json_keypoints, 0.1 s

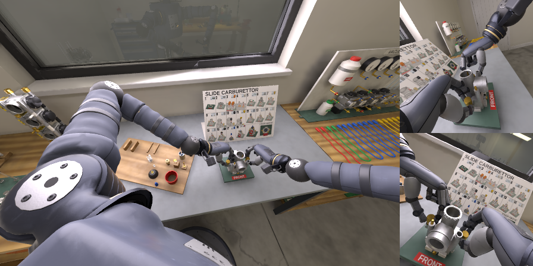R 516 28 83, -1 36 -93, 73 64 24, 14, tips 14 30 124, 24 59 126, 6 59 125, -10 41 57, -22 42 51. L 451 103 83, 8 -40 -91, -90 37 -24, 14, tips 15 -32 124, 24 -62 125, 6 -61 125, -10 -43 56, -22 -42 51. Base. Head 32 48. Camera 117 42 631, 56 36 -74, 54 -84 0
{"right": {"points": [517.2, -15.1, 195.2, 503.6, 16.9, 79.1, 528.1, 38.6, 87.2], "thumb": [13.8, 30.3, 124.2], "index": [23.5, 59.2, 125.7], "middle": [6.1, 58.8, 125.3], "ring": [-10.0, 40.8, 56.6], "little": [-21.7, 41.8, 50.7]}, "left": {"points": [441.4, 151.0, 192.3, 435.2, 109.3, 78.7, 465.9, 96.5, 86.8], "thumb": [15.3, -32.2, 124.0], "index": [24.2, -61.6, 125.4], "middle": [6.0, -61.1, 125.3], "ring": [-9.9, -43.0, 55.8], "little": [-22.0, -41.7, 51.0]}, "base": [0.0, 0.0, 0.000], "head": [0.566, 0.838]}

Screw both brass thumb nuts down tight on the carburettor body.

{"right": {"points": [525.8, -12.7, 194.9, 504.7, 14.0, 78.2, 526.9, 44.5, 87.6], "thumb": [13.7, 26.8, 124.2], "index": [23.5, 62.6, 125.6], "middle": [6.1, 61.9, 125.3], "ring": [-10.3, 40.8, 56.5], "little": [-21.1, 41.0, 51.0]}, "left": {"points": [431.0, 146.9, 192.7, 431.6, 105.3, 78.5, 468.9, 98.6, 87.7], "thumb": [15.3, -29.8, 123.9], "index": [24.2, -66.1, 125.3], "middle": [6.0, -64.7, 125.2], "ring": [-10.0, -42.6, 56.1], "little": [-21.5, -41.5, 51.2]}}
